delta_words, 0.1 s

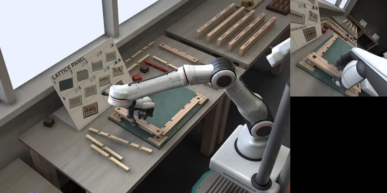R -38 1264 1244, 1 100 0, 62 0 78, 30, tips 21 41 176, 34 93 178, 9 93 178, -15 60 80, -31 59 73. Base. Camera 1318, 0 67 74, 100 0 0

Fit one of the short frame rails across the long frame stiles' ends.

R left 1 down 1 near 2 cw 1 close 15t502522493i499489497m499489496r500500499l501500500
